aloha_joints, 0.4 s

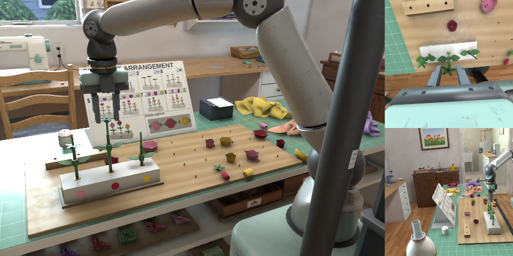R joints -49 26 -4 80 2 73 46, 424 406 226, 0 0 -100, -1 -100 0, 36. Torso joints 442. Camera -359 564 526, 82 -43 -39, -45 -89 3
[-0.858, 0.461, -0.064, 1.400, 0.030, 1.281, 0.804, 0.33, 0.442]

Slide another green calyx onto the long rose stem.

[-0.857, 0.473, -0.062, 1.444, 0.030, 1.223, 0.804, 0.31, 0.442]
